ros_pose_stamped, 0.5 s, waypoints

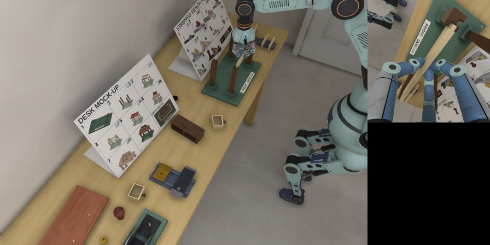R 507 127 194, -8 -5 -100, 100 0 -8, 6, tips 0 -17 147, 5 5 145, -7 5 145. Base. Camera 224 1213 1167, 28 -53 -80, -88 -47 1
pose: {position: {x: 0.5073, y: 0.1269, z: 0.1938}, orientation: {x: -0.705, y: -0.707, z: 0.045, w: 0.013}}
gripper: {position: 0.0055}
thumb: {thumb_x: 0.0000, thumb_y: -0.0166, thumb_z: 0.1465}
index: {index_x: 0.0053, index_y: 0.0048, index_z: 0.1453}
middle: {middle_x: -0.0070, middle_y: 0.0049, middle_z: 0.1447}
base: {forward: 0.0000, left: 0.0000, turn_left: 0.000}

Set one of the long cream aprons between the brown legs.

pose: {position: {x: 0.5073, y: 0.1272, z: 0.1789}, orientation: {x: -0.706, y: -0.707, z: 0.045, w: 0.012}}
gripper: {position: 0.0000}
thumb: {thumb_x: 0.0000, thumb_y: -0.0136, thumb_z: 0.1455}
index: {index_x: 0.0033, index_y: 0.0028, index_z: 0.1443}
middle: {middle_x: -0.0050, middle_y: 0.0039, middle_z: 0.1437}
base: {forward: 0.0001, left: 0.0001, turn_left: 0.000}
